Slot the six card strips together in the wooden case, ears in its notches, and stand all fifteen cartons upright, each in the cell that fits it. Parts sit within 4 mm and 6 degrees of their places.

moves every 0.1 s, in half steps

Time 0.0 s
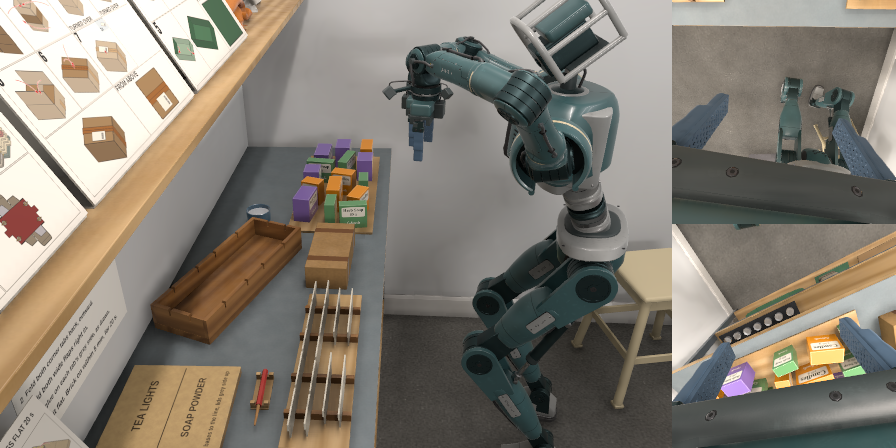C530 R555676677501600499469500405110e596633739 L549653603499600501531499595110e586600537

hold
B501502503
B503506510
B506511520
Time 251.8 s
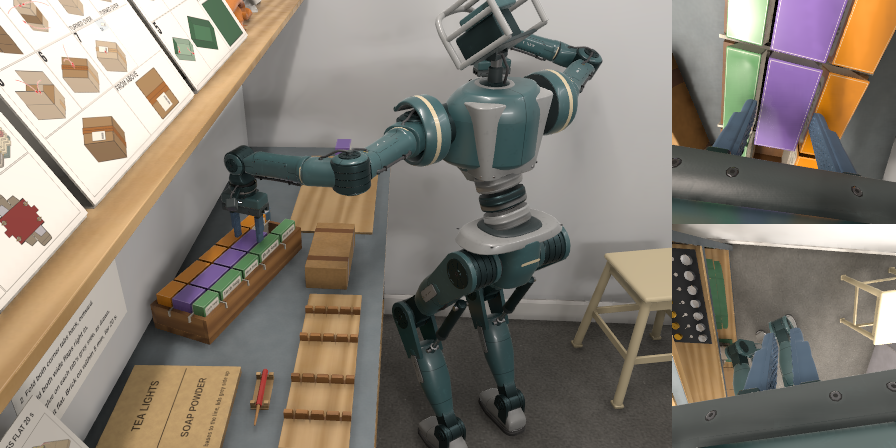C530 R623677761500600500598500520015e693647750 L439712602501600501409500542055e505651568

L503488506
L505478514
L517480542500498500500
L528488575500496500503e488500508
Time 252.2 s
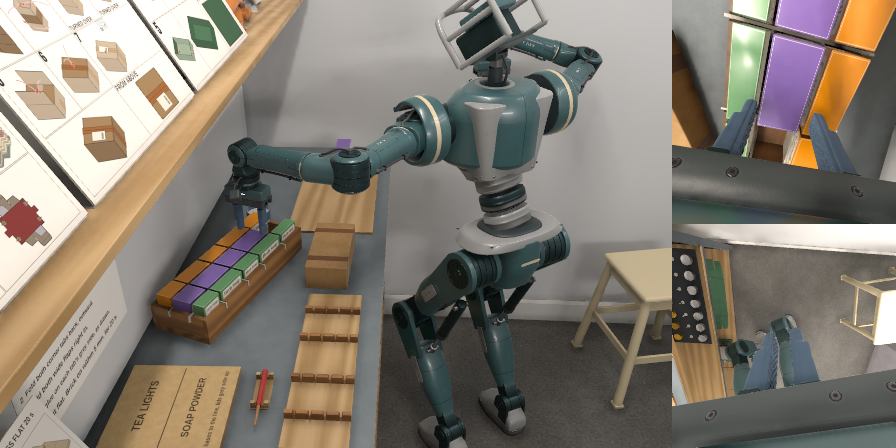C530 R623677761500600500598499520015e693647750 L442708609500600501409500541057e505650568

L537494599500494500500e478504515
L542498614500492500500e468508521
L544500619500492500500
L546502621500494500500
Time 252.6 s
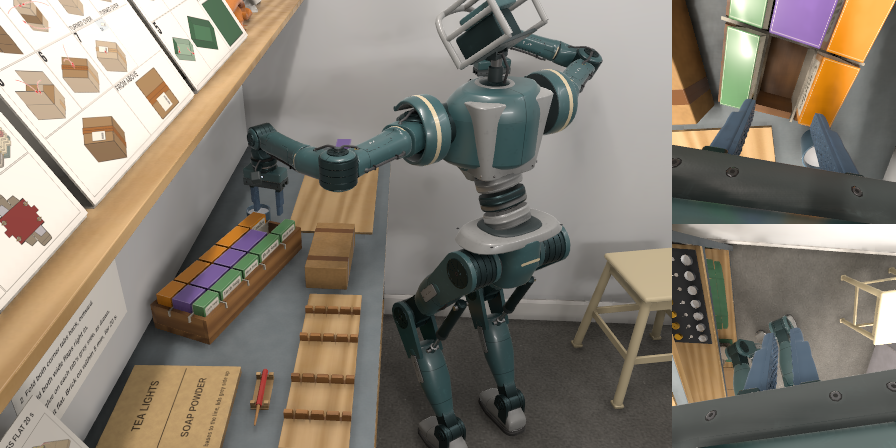C530 R623677761500600500598500520015e693646750 L450708633500600500407500536058e498651573

L547500620500494500500
L547500620501492499500
L544500619501492499500
L544500619500492500503
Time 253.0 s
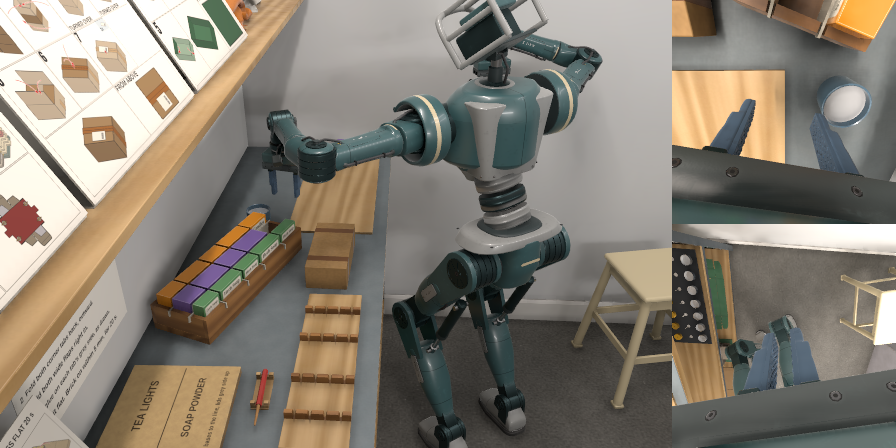C530 R623677761500600500598499520015e693646750 L460708659500600500405500531058e486652586

L546500621500494500500
L546500621501494499500
L544500619501492499500
L544498619500492500500
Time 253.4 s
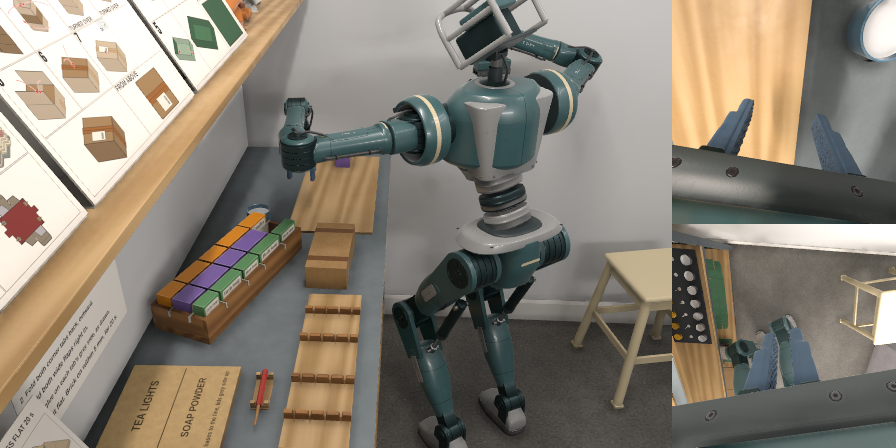C530 R623677761500600500598499520015e693646750 L470708685501600500403501526061e474654607

L544498619501492501500
L544500619501494501503
L544500619503494500500e489502621
L546500621501492499500
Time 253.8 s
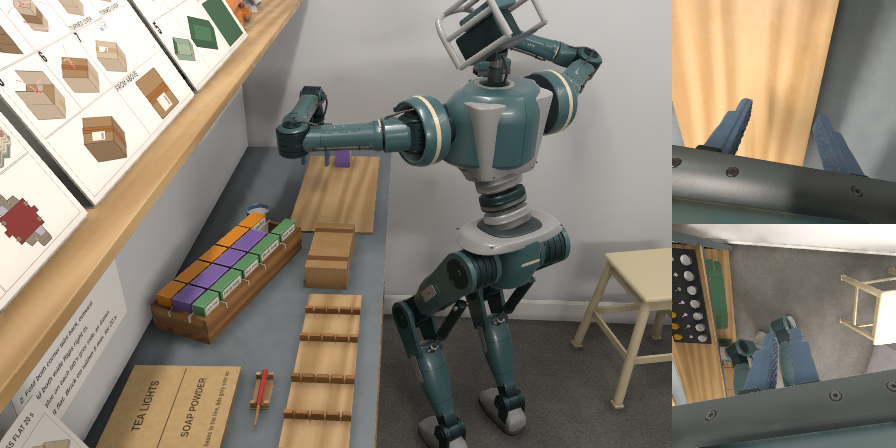C530 R623677761501600500598499520015e692647750 L479708710500600500402500521064e470657633

L544498622500492500500
L544500622501494501500
L544500619501494501500
L544500619500494500500
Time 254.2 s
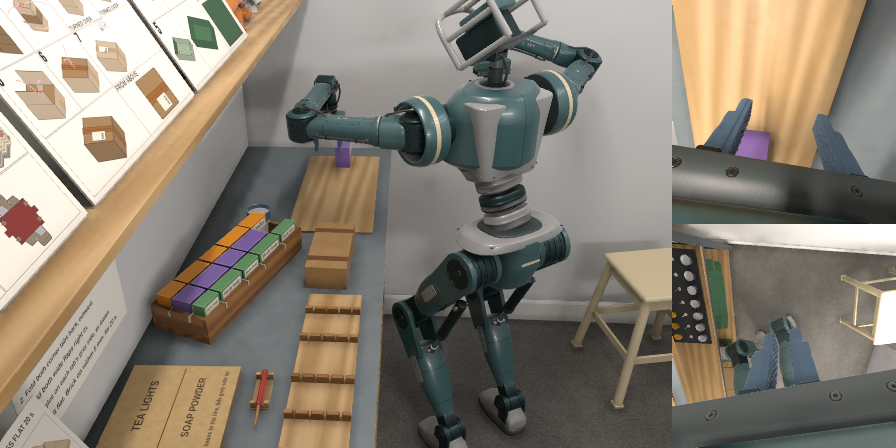C530 R623677761501600500598499520015e692647750 L489708736500600500401500515064e474657660

L544500619500492500500
L543500618503492500503
L538500606503494500500
L532502591501496501500
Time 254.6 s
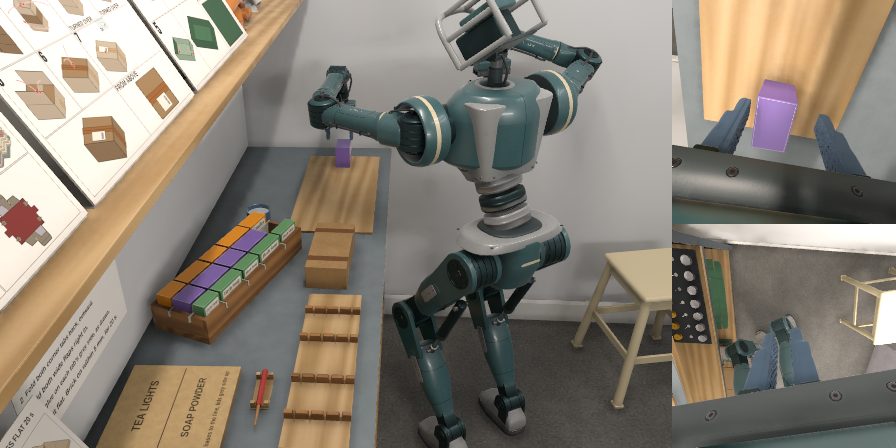C530 R623677761501600500598499520015e692647750 L498708760501600500401501510067e488657684

L521504565
L511506539501498501500
L502506517
hold
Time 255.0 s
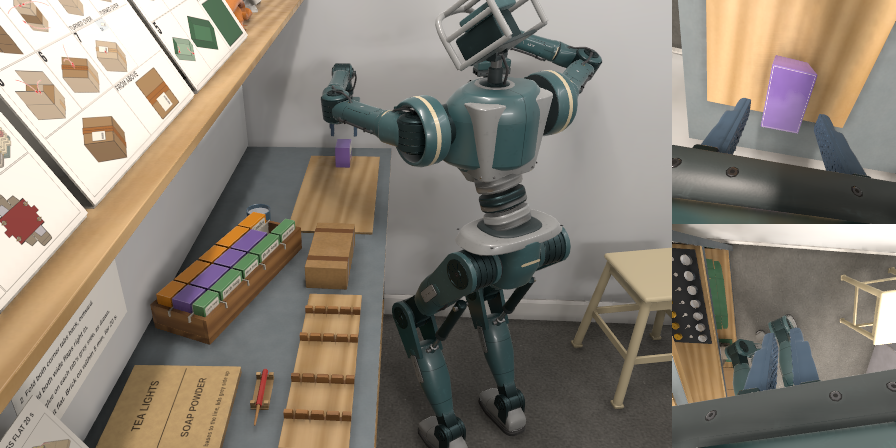C530 R623677761500600500598499520015e692647750 L501708767500600500400500509067e497657693

hold
hold
hold
L497510500500500500494
L497522500
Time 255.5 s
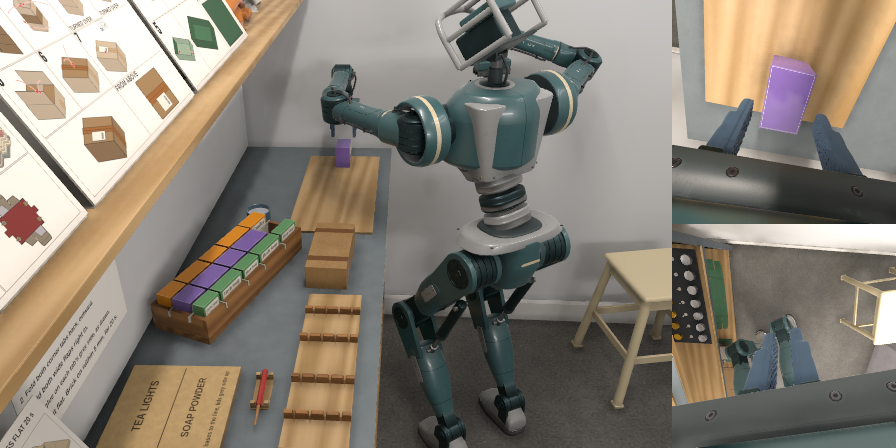C530 R623677761500600500598500520015e692647750 L501710767500600500400500509061e497657693

L497532500
L497536500
L499530499
L500518500
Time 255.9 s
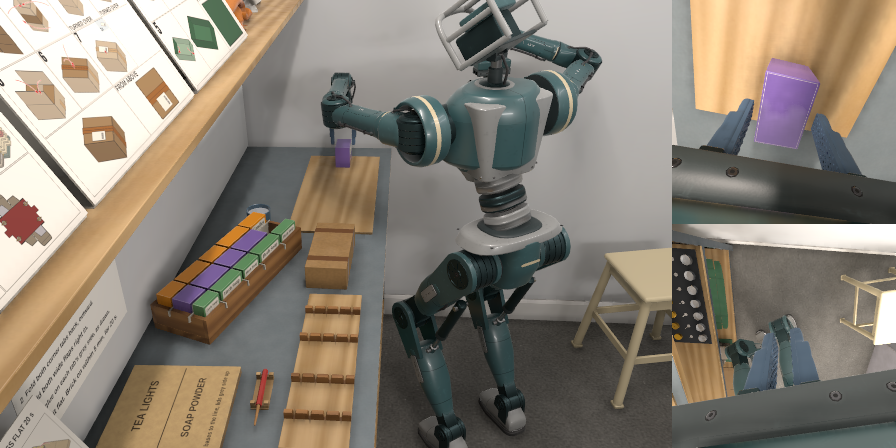C530 R623677761500600500598500520015e692647750 L500716767500600500400500509061e497660692

hold
L500502500501500499478
hold
hold
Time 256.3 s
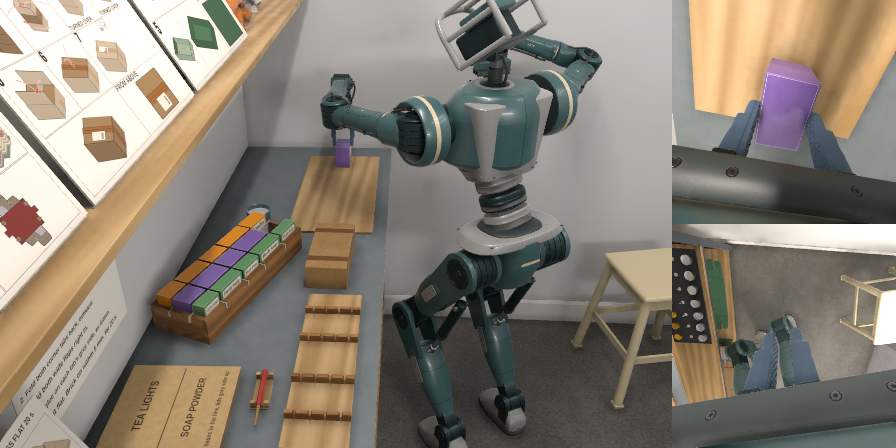C530 R623677761500600500598500520015e692647750 L500717767500600500400500509049e497661692

hold
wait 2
L500498500
L500488500
L500472500
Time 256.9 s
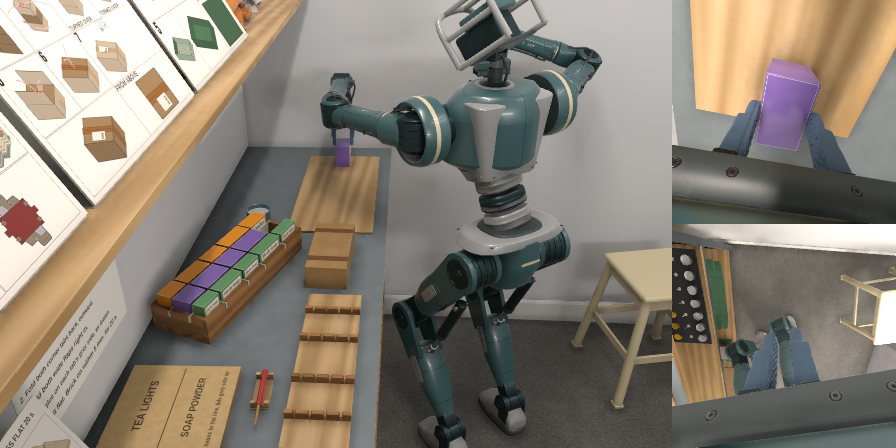C530 R622677761500600500598499520015e692647750 L500715767500600500400500509048e497660692

L500446500
L499424499
L498408491
L492410477
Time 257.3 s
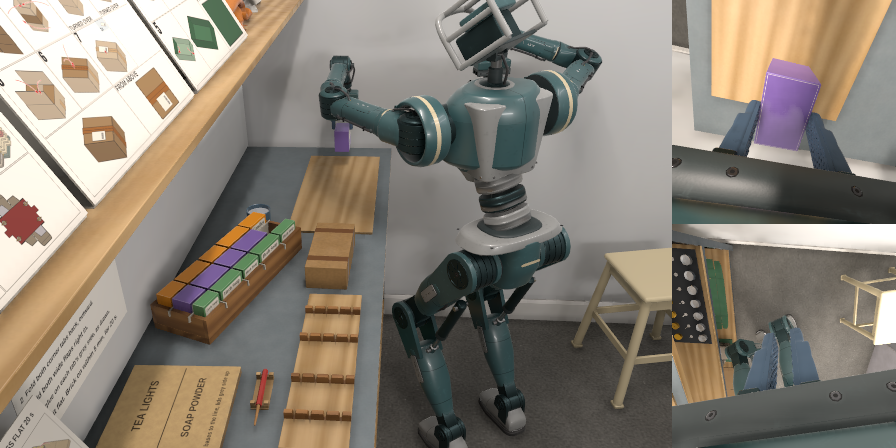C530 R623677761500600500598500520015e692647750 L500699766500600501400500509048e496653692

L480432445500504500500
L466458412500506500500
L459482391500508500500
L460494385499508499500
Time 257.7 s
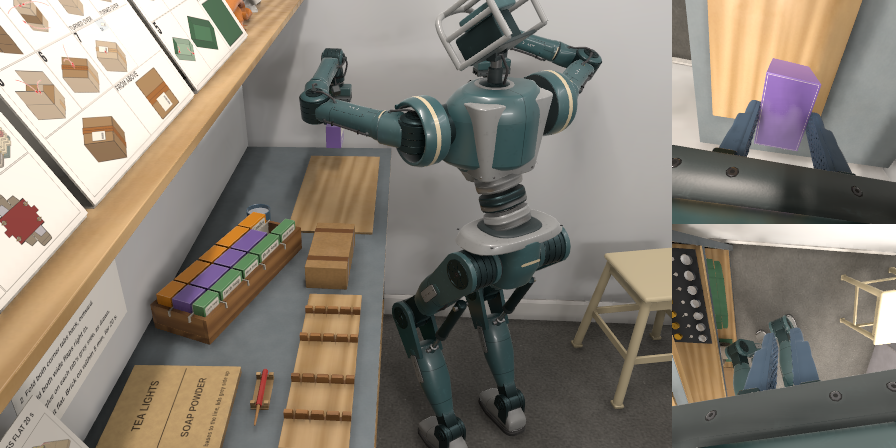C530 R622677761500600500598500520015e692647750 L493691747500600502401500514048e483650677

L460500382497508500500
L460502382497508500500
L458502381499508499500
L457502382499508499500
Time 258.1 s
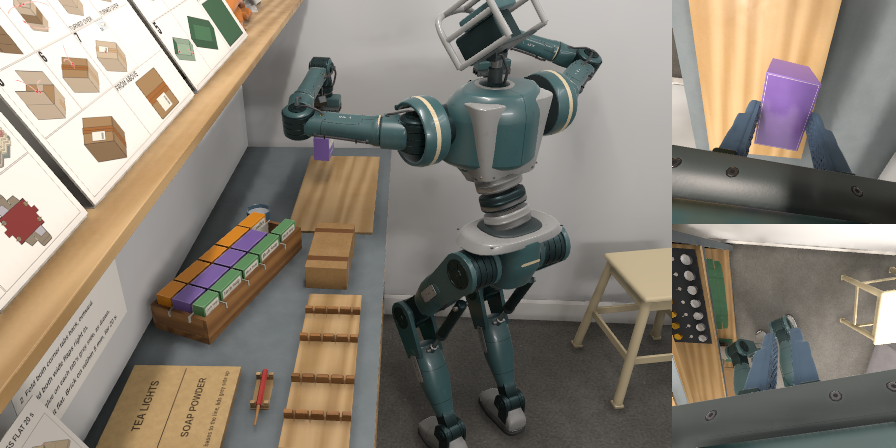C530 R623677761500600500598500520015e692647750 L484691722500600501402500519048e472652653

L457502382499508499500
L460502382497508500500
L458500384499508501500
L458500384500508500500
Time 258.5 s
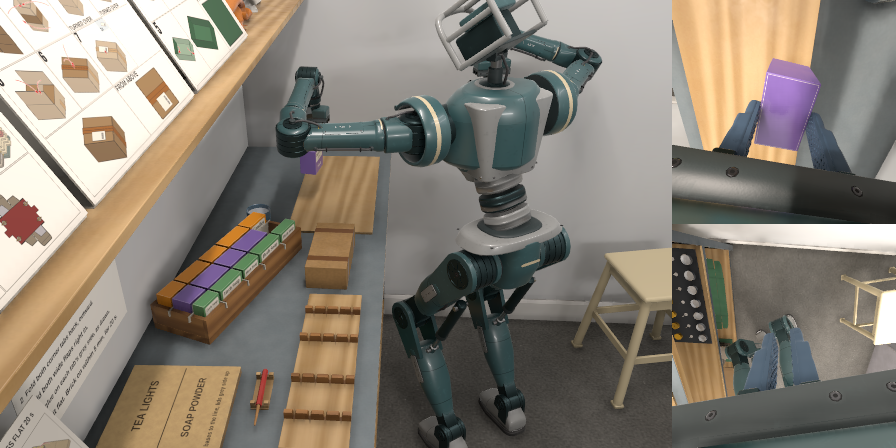C530 R623677761500600500598500520015e692647750 L475691698500600501403499525048e470653627

L458502384499508499500
L458502384499508499500
L458500384499508499500
L458498384500508500500
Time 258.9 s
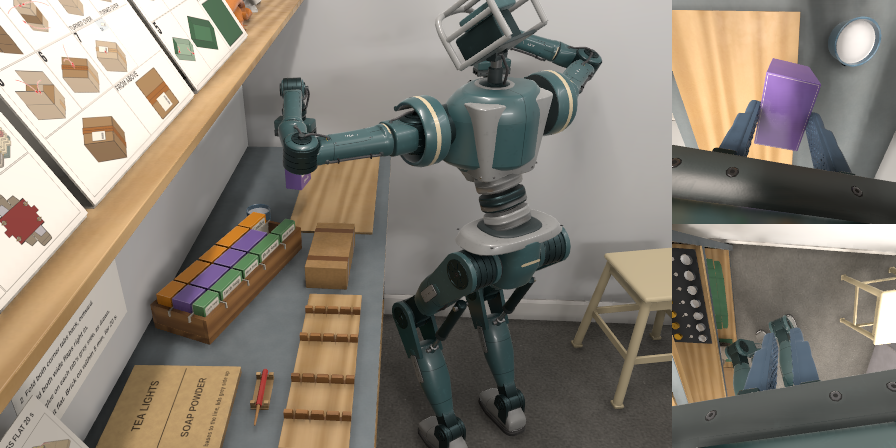C530 R623677761500600500598500520015e692647750 L466692672501600501405500531048e476653602

L458500384499508501500e551502404
L458500384499508501500e552506414
L458500386499508499500e556508425
L458498386499508499500e557506434
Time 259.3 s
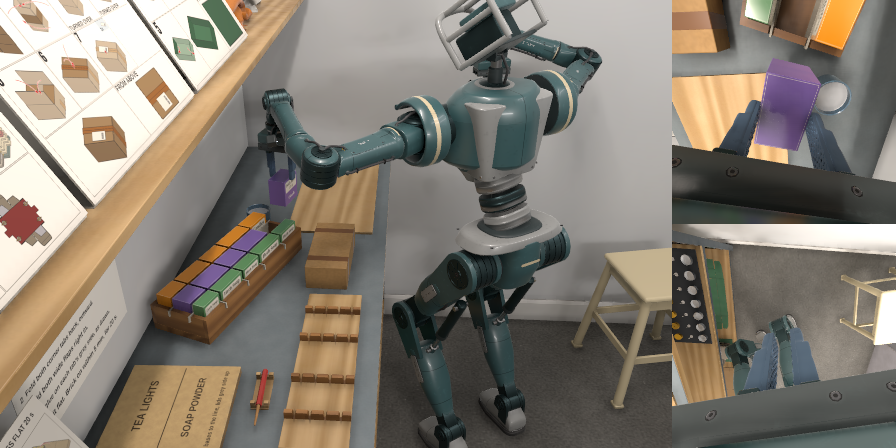C530 R622677761500600500598500520015e692647750 L457692648501600501407500536048e488654583

L461500392499506501500e556496446
L465500402499506501500e549484455
L471502418499506501500e537486469
L477504437500504500500e526498478
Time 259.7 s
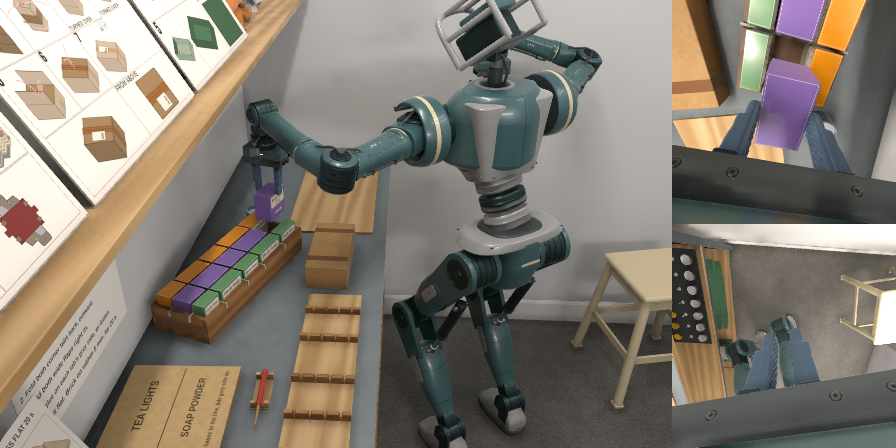C530 R623677761500600500598500520015e692647750 L450692628500600501409500540048e498653573

L486510461500502500500
L492512480
L496508493
hold
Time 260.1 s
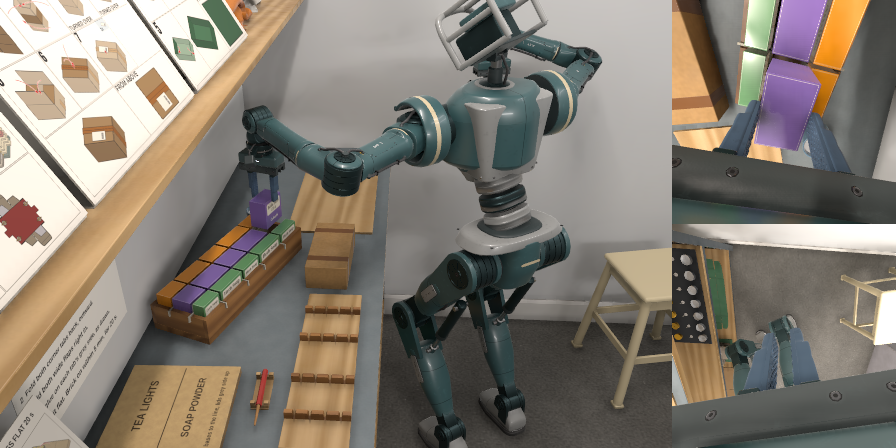C530 R623677761500600500598500520015e692647750 L448694624500600501409500541048e501653571

hold
hold
L504508502500502500500
L506518503
L504528502
